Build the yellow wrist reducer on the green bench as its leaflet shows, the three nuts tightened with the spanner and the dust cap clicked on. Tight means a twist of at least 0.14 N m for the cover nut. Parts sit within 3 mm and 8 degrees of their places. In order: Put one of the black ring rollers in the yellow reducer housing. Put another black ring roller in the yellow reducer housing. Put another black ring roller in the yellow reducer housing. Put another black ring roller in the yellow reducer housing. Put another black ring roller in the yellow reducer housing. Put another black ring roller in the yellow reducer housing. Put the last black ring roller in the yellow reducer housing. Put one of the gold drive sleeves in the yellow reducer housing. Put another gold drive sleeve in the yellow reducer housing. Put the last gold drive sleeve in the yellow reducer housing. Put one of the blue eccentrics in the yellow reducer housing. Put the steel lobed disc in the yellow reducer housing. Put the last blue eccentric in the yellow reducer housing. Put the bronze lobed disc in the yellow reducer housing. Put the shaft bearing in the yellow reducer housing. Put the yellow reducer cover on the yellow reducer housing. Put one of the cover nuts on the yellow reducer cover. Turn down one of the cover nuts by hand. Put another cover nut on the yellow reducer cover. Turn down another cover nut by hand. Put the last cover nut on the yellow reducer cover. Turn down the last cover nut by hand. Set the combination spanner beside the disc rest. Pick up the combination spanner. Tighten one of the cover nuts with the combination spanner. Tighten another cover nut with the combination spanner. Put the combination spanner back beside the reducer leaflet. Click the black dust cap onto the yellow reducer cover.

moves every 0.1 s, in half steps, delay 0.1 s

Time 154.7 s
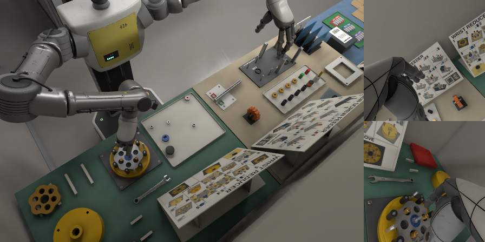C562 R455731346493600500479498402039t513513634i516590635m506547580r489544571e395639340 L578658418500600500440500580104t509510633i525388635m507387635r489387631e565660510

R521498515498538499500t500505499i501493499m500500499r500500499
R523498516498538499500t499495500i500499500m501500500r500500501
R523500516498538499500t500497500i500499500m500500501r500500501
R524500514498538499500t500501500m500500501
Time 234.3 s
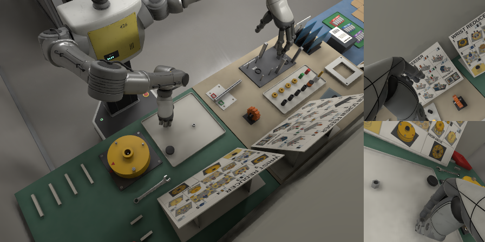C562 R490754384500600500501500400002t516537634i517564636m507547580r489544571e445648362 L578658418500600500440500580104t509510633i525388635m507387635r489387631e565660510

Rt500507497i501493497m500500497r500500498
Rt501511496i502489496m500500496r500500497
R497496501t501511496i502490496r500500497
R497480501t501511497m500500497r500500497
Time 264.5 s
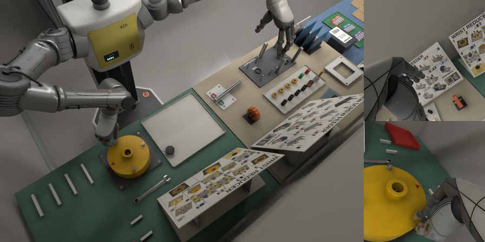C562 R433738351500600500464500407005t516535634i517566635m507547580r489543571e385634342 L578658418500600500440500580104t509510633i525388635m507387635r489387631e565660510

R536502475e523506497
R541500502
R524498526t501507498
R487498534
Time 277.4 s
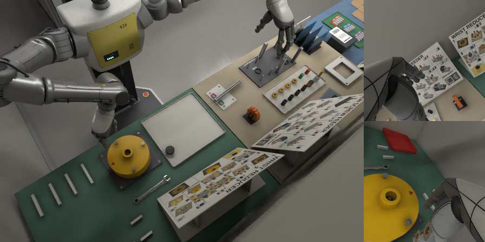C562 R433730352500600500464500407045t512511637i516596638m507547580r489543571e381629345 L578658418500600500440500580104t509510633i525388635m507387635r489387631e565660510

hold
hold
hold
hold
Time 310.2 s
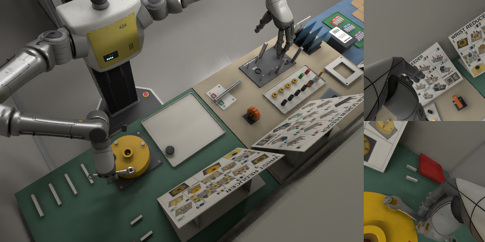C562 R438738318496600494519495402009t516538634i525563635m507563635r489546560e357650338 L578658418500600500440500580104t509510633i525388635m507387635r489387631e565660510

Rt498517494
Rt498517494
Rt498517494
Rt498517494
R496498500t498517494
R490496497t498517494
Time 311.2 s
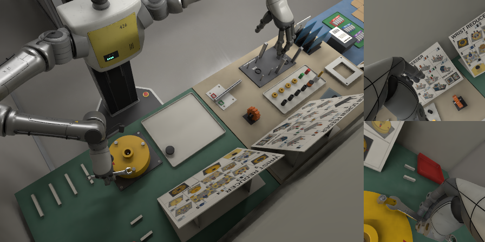C562 R436738317496600494519495402009t516538634i525562635m507563635r489546560e354650339 L578658418500600500440500580104t509510633i525388635m507387635r489387631e565660510

Rt497517494
Rt497517494
R498498499500498500500t497517494
R499496495497492501500t497517494
R500496488497484501500t497517494
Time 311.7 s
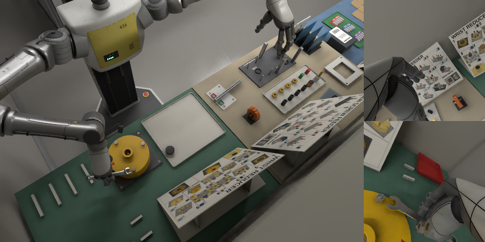C562 R435737316495600494520495402009t516538634i525562635m507563635r489546560e353650339 L578658418500600500440500580104t509510633i525388635m507387635r489387631e565660510

R505496484497476501500t497517494
R506498483500472500500t497517494
R506498483500472500500t497517494
R506500483500476500500t497517494
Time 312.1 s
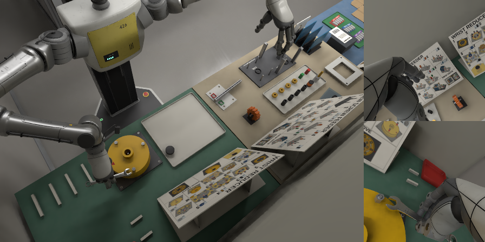C562 R436737313496600492535494406009t516538634i525562635m507563635r489546560e350651340 L578658418500600500440500580104t509510633i525388635m507387635r489387631e565660510

R504500489498484499500t497517494
R502498497t497517494
Rt497517494
Rt497517494
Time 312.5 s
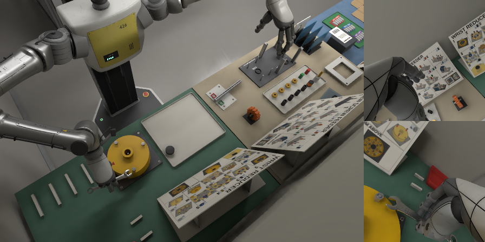C562 R437738311496600491546494411009t516538634i525562635m507563635r489546560e348651340 L578658418500600500440500580104t509510633i525388635m507387635r489387631e565660510

Rt497517494
R502498504t497517494
R506498509502502501500t497517494
R510498511t497517494
R508498510t497517494
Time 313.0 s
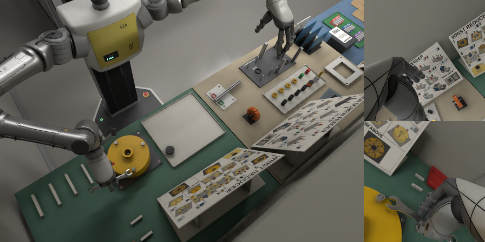C562 R438737311496600492545494411009t516538634i525562635m507563635r489546560e349651340 L578658418500600500440500580104t509510633i525388635m507387635r489387631e565660510

R505500508t497517494
R503500507t497517494
R503498507t497517494
Rt497516494
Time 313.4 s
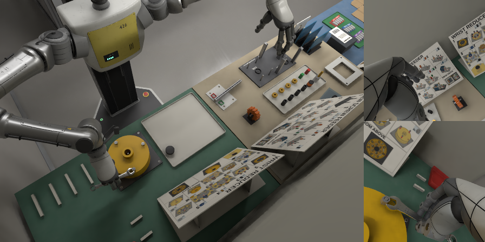C562 R440738313496600492545495411009t516538634i525562635m507563635r489546560e351651339 L578658418500600500440500580104t509510633i525388635m507387635r489387631e565660510

R502498504t496516494
Rt496517494
Rt496517494
Rt496517494
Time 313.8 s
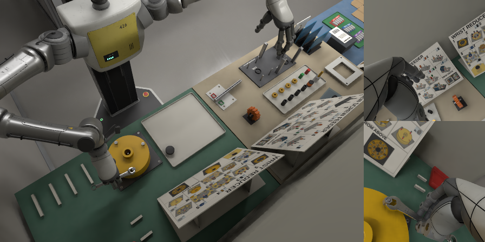C562 R441738313496600492545495411009t516538634i525562635m507563635r489546560e351651339 L578658418500600500440500580104t509510633i525388635m507387635r489387631e565660510

Rt496517494
R499498502t496517494
R501498505t496517494
R503498507t496517494
R503498507t496517494
R503498507t496517494
R503498507t496517494
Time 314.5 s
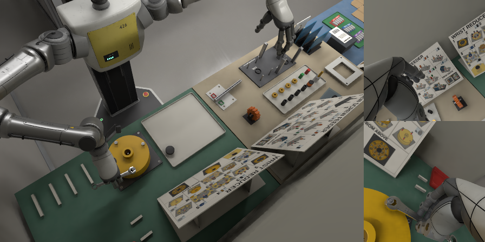C562 R441738314496600492545495411009t516538634i525562635m507563635r489546560e352651339 L578658418500600500440500580104t509510633i525388635m507387635r489387631e565660510

Rt496517494
R499498502500502500500t496517494
Rt496517494m500494498
Rt496517494
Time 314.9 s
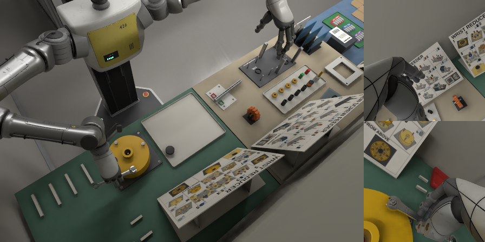C562 R442738315496600492544495411009t516538634i525562635m507563635r489546560e353651339 L578658418500600500440500580104t509510633i525388635m507387635r489387631e565660510

Rt496516494
R497498505500506500500t496516494m499493497
R495498509500514500500t496516494
R494498513500520500500t496516494
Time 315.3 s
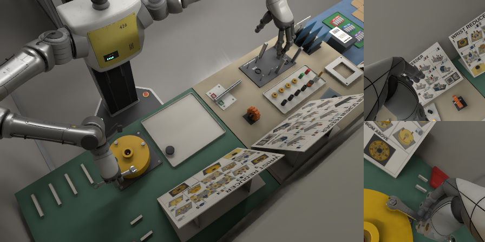C562 R442738315496600492543495410009t516538634i525562635m507563635r489546560e353651338 L578658418500600500440500580104t509510633i525388635m507387635r489387631e565660510

R494498513500520500500t496516494i499492497e526492495
R494498513500520500500t496516494
R494498513499520502500t496516494
R496498514499520502500t496516494
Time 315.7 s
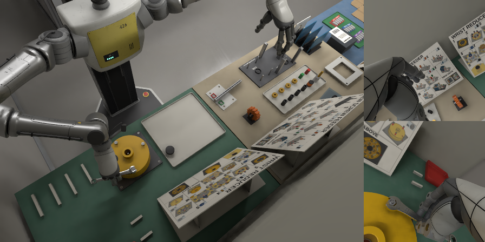C562 R441738317495600493529495404009t516538634i526562635m507563635r489546560e357650338 L578658418500600500440500580104t509510633i525388635m507387635r489387631e565660510

R496498514500520500500t496516494
R496498514500520500500t496516495
R496498514500518500500t496516495
R498498515500518500500t496516495
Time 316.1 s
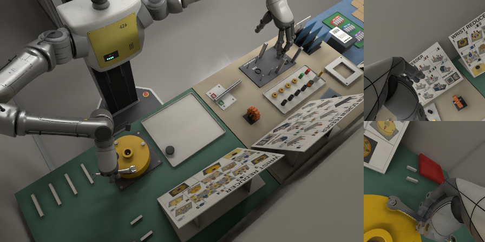C562 R440738320494600494515495401009t516538634i526562635m507563635r489546560e362650337 L578658418500600500440500580104t509510633i525388635m507387635r489387631e565660510

R499498513500520500500t496516494
R499498513500520500500t496516494
R499498513500520500500t496516494
R499498513502520501500t495516494
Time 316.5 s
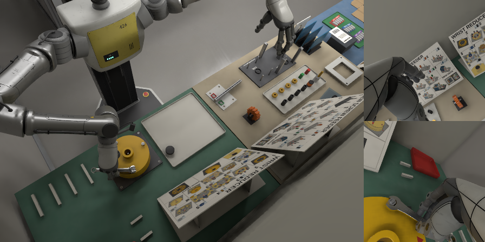C562 R440738322493600494501494400009t516538634i526563635m507563635r489546560e366650336 L578658418500600500440500580104t509510633i525388635m507387635r489387631e565660510

R499498513501520503500t495516494
R501498514500520500500t495516494
R501498514500520500500t495516495
R501498514500520500500t495516495
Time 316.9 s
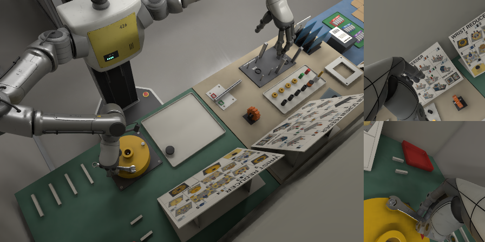C562 R440738325492600496484495401009t516538634i526563635m507563635r489546560e372650335 L578658418500600500440500580104t509510633i525388635m507387635r489387631e565660510

R501498514500518500500t495516494
R502498513500518500500t495516494
R502498513500516500500t495516494i498491497
R499498509500510500500t495515494
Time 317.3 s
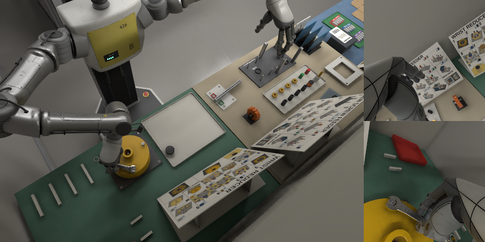C562 R440738327492600497472494404009t517538634i526563635m507563635r489546560e376651334 L578658418500600500440500580104t509510633i525388635m507387635r489387631e565660510

R500498504t495515494
Rt495515495
Rt495515495
Rt495515495
Rt495515495
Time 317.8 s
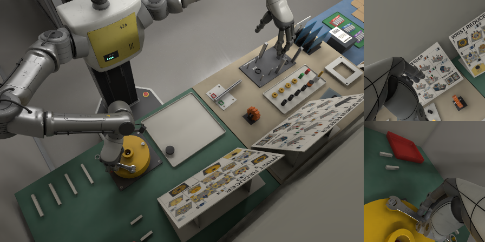C562 R440738328492600497468494405009t517538634i526563635m507563635r489546560e378651334 L578658418500600500440500580104t509510633i525388635m507387635r489387631e565660510

Rt495515495
Rt495515495m500492496
R497498501500496500500t495515495
R498498496500490500500t495515495
R497498493500486500500t495516495m499493497
Rt495516494
Rt495516494i499492497
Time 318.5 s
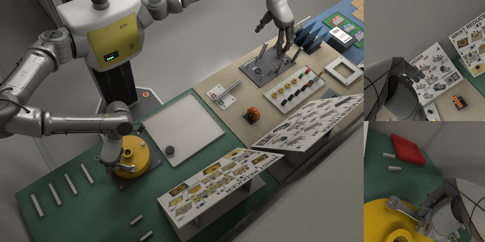C562 R440738327492600496473494404009t516537634i525562635m508562635r489546560e376651334 L578658418500600500440500580104t509510633i525388635m507387635r489387631e565660510

Rt495516494
Rt495516494
R495498501t495516494
R483498501t495516494
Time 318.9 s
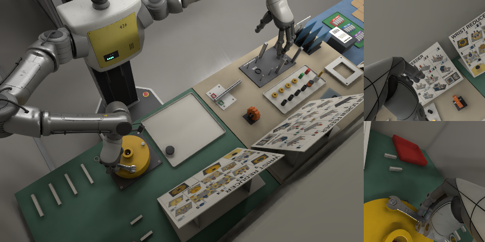C562 R440738327492600496475494403009t516538634i526562635m507563635r489546560e375651335 L578658418500600500440500580104t509510633i525388635m507387635r489387631e565660510

R473498498500496500500t495516495
R471496494500492500500t495516495
R476496490502486501500t495516495
R484496481502476501500t495516494
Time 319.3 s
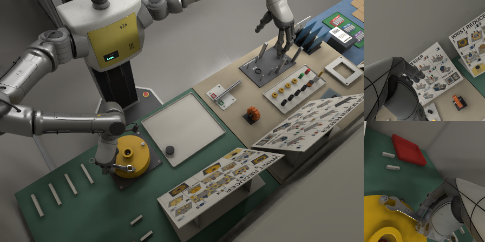C562 R435737325492600496480495402009t516537634i526562635m507563635r489546560e368650335 L578658418500600500440500580104t509510633i525388635m507387635r489387631e565660510

R492496472502466501500t495517494e459494510
R495496469502460501500t495517494
R500496469500460500500t495516494
R501498471498460499500t495516495
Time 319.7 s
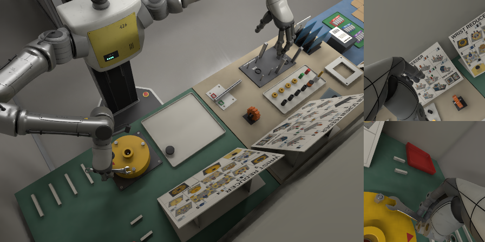C562 R434737320491600495503496400009t516537634i526562635m507563635r489546560e361649337 L578658418500600500440500580104t509510633i525388635m507387635r489387631e565660510

R506498471498460499500t495516495
R509498470499460497500t495516495
R510498471499460497500t495517494
R511496474499460497500t496517494
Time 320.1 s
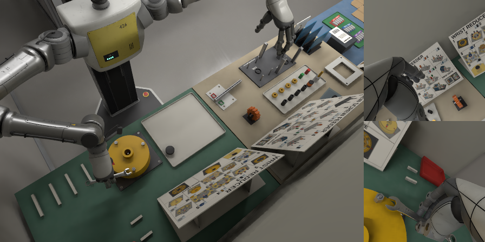C562 R436737313493599493531495405009t516537634i526562635m507563635r489546560e353650339 L578658418500600500440500580104t509510633i525388635m507387635r489387631e565660510

R516496474501460498500t496517494
R517498475501460498500t496516494
R519500476499460497500t496516494
R518500478499462497500t496516494e497504501
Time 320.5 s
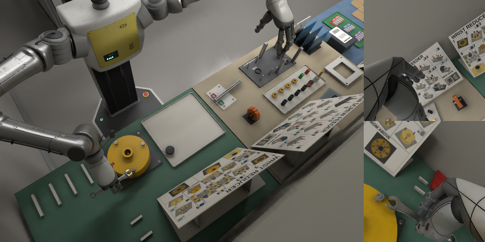C562 R440737308495600491557496418009t516537634i526562635m507563635r489546560e348652340 L578658418500600500440500580104t509510633i525388635m507387635r489387631e565660510

R516498482499468497500t496516495
R511496490499482497500t496516495
Rt496516495
Rt496517494
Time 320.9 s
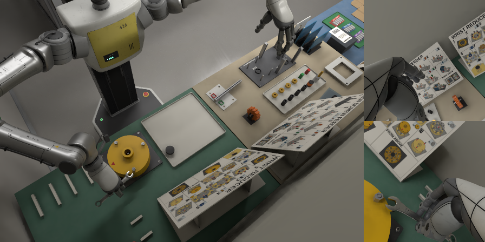C562 R443738305498600490572495430009t516537634i526562635m507563635r489546560e347653340 L578658418500600500440500580104t509510633i525388635m507387635r489387631e565660510

R498498503t496517494
Rt496517494
Rt496516494
R502498504t496516494
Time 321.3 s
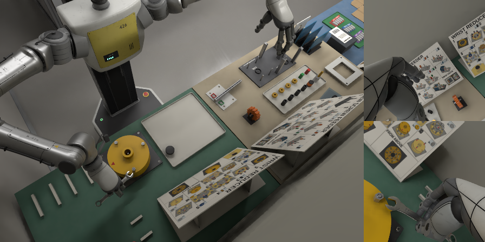C562 R443738305498600490571495430009t516537634i526562635m507563635r489546560e347653340 L578658418500600500440500580104t509510633i525388635m507387635r489387631e565660510

R506498509499502502500t496516495
R507498511t496516495
R506498513t496516495
R503498511t496517494
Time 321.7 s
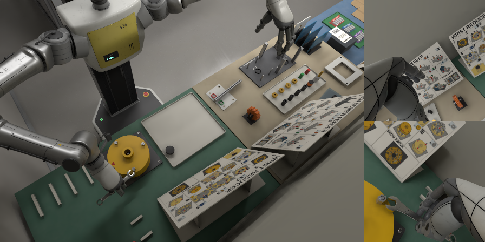C562 R444738306497599490571495430009t516537634i526562635m507563635r489546560e348652340 L578658418500600500440500580104t509510633i525388635m507387635r489387631e565660510

R502498508t496517494
R502498508t496517494
R502498508t496516494
R501498505t496516494
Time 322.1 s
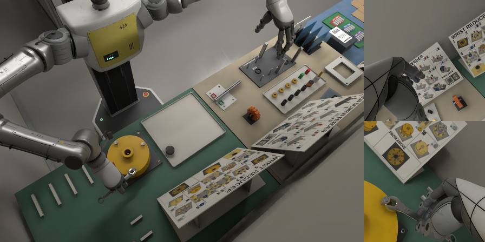C562 R445738308497599490571495430009t516537634i526562635m507563635r489546560e349652340 L578658418500600500440500580104t509510633i525388635m507387635r489387631e565660510

Rt496516495
Rt496516495
Rt496516495
Rt496517494
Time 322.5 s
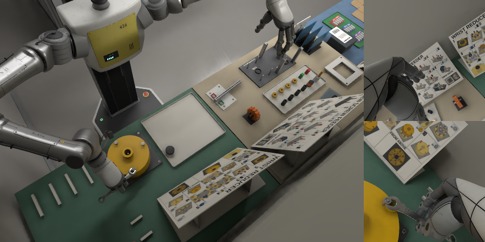C562 R445738308497599490571495430009t516537634i526562635m507563635r489546560e349652340 L578658418500600500440500580104t509510633i525388635m507387635r489387631e565660510

R500498504t496517494
R500498507t496517494
R502498508t496517494
R502498508t496517494
R502498508t496517494
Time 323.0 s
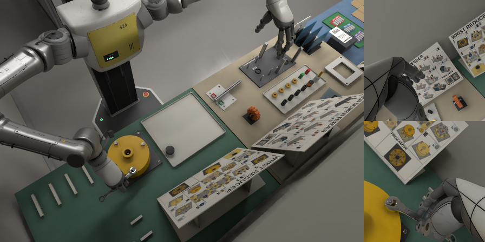C562 R445738309497599490571495430009t516537634i526562635m507563635r489546560e349652340 L578658418500600500440500580104t509510633i525388635m507387635r489387631e565660510

R500498507t496517494
Rt496517494
R500498504t496517494
Rt496517494
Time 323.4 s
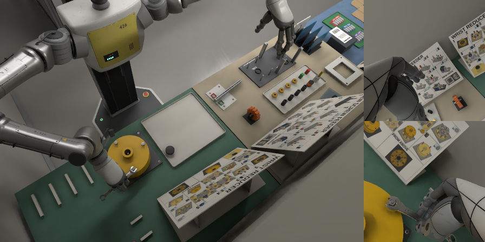C562 R446738310497599490571495430009t516537634i526562635m507563635r489546560e350652339 L578658418500600500440500580104t509510633i525388635m507387635r489387631e565660510

R499498502t496517494
Rt496517494
R495498504500506500500t496517494
R491498506500514500500t496517494
R492498509497518501500t496517494
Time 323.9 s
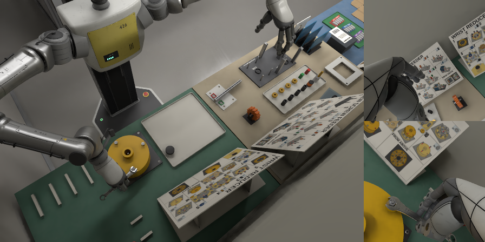C562 R445738310497599490569495427009t516537634i526562635m507563635r489546560e350652339 L578658418500600500440500580104t509510633i525388635m507387635r489387631e565660510

R491498511497520501500t496517495
R491498511500520500500t496516494
R491498511500520500500t496516494m499492496
R490498513500520500500t496515494m499491496
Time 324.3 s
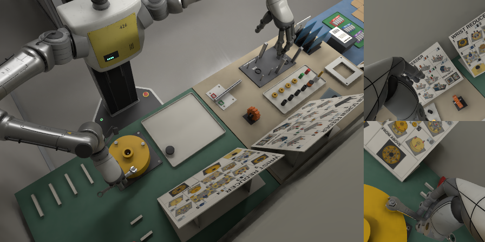C562 R444738312496599490558494418009t517538634i526563635m507564635r489546560e352652339 L578658418500600500440500580104t509510633i525388635m507387635r489387631e565660510

R492498514500518500500t496515495
R492498514500518500500t496515495
R493498512501518503500t496515495
Rt496515495
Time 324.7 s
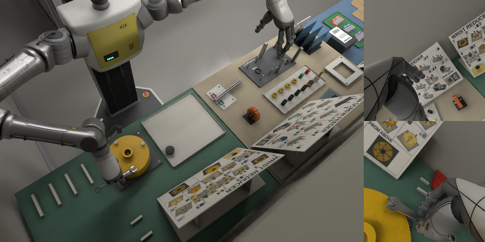C562 R443738314495599490547494412009t517538634i526563635m507564635r489546560e353652338 L578658418500600500440500580104t509510633i525388635m507387635r489387631e565660510

Rt496515495
R497498505500500500500t496515495
Rt496515495
Rt496515495
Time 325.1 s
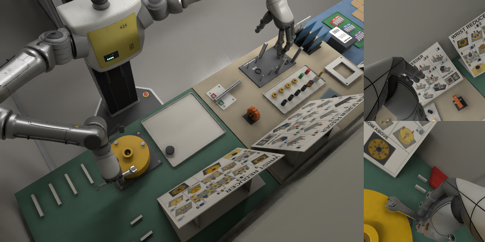C562 R442738314494599491543494410009t517538634i526563635m507564635r489546560e355651338 L578658418500600500440500580104t509510633i525388635m507387635r489387631e565660510

Rt496515495
Rt496515495
Rt496515495
R499498502500498500500t496515495
R501498498500488500500t496515495
R503498495500482500500t497515495
R502498497500486500500t497516494
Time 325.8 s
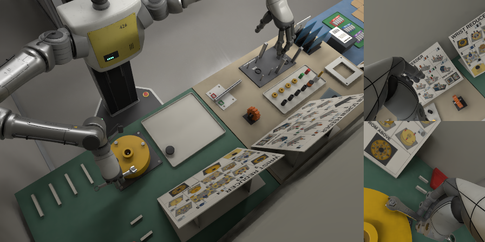C562 R443738314494599490548494412009t516538634i526562635m507563635r489546560e354651338 L578658418500600500440500580104t509510633i525388635m507387635r489387631e565660510

Rt497516494
Rt497516494
Rt497516494
R497496498501500498500t497516494
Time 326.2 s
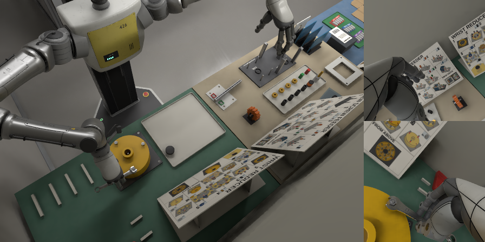C562 R443738313494599490552495415009t516538634i526562635m507563635r489546560e353652338 L578658418500600500440500580104t509510633i525388635m507387635r489387631e565660510

R491496492t497516494
R484496483500498500500t497516494e491496504
R481492481t497516495
R484482488t497516495
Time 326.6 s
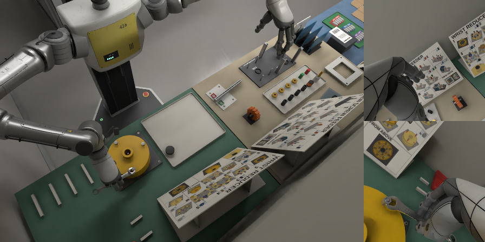C562 R441738311494599491552495415009t516538634i526562635m507563635r489546560e351651339 L578658418500600500440500580104t509510633i525388635m507387635r489387631e565660510

R493464508500506500500t497516495
R502456524500514500500t497517494
R506468536500524500500t497517494
R506488541500532500500t497517494
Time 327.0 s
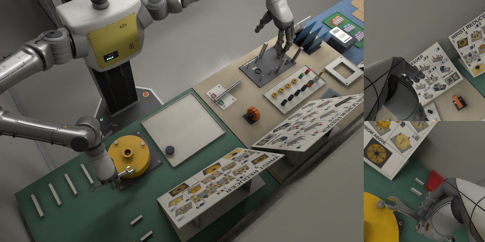C562 R440731314494599491544495410009t516537634i526562635m507563635r489546560e350648341 L578658418500600500440500580104t509510633i525388635m507387635r489387631e565660510

R507498546500538500500t497516494
R508498549502538501500t497516494
R508498552501538503500t497516494e573488488
R507498554499538502500t497516495e576486490
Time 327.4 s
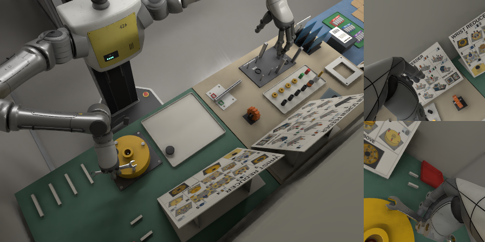C562 R441730322493600493522495403009t516537634i526562635m507563635r489546560e358647339 L578658418500600500440500580104t509510633i525388635m507387635r489387631e565660510

R506498552499538502500t497516495
R506498552501538503500t497516495
R506500552501538503500t497517494
R506500552501538503500t497517494
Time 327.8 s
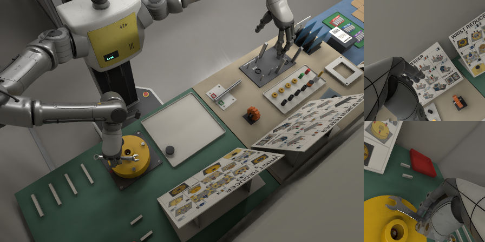C562 R443730333491599495495495400009t516537634i526562635m507562635r489546560e372645337 L578658418500600500440500580104t509510633i525388635m507387635r489387631e565660510

R506498552502536501500t497517494
R506498552500538500500t497517494
R506500552500538500500t497517494e568502504
R506500552501538503500t497517494e568490511
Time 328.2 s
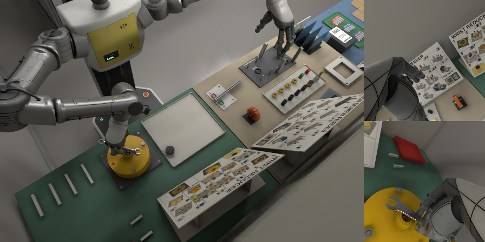C562 R444730345490599498465495406009t516537634i526562635m507562635r489546560e389645337 L578658418500600500440500580104t509510633i525388635m507387635r489387631e565660510

R507500551502538501500t497517494e567482517
R507498551502538501500t497517494e564476522
R506498552502538501500t497517494e559480522
R504498551502538501500t497517494e552492518
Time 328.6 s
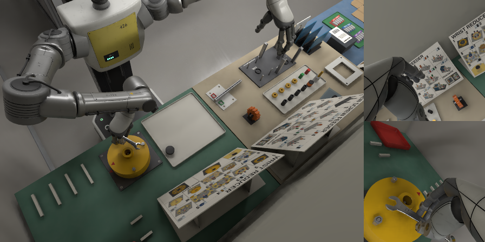C562 R446730354489599501444495417009t516537634i526562635m507562635r489546560e398641340 L578658418500600500440500580104t509510633i525388635m507387635r489387631e565660510

R504500547502538501500t497517494e546492516
R504504540502534501500t497517494e542492516
R503510534500526500500t497517494e534504509
R500518528500518500500t497517494e527514502
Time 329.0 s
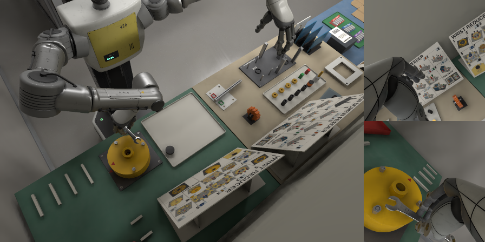C562 R447731364490599504424495435009t516537634i526562635m507562635r489546560e410639344 L578658418500600500440500580104t509510633i525388635m507387635r489387631e565660510

R499530518503510499500t497517494e521524496
R499532506t497517494e518522497
R498520503t497517494e511516497
R497506501500500500500t497517494
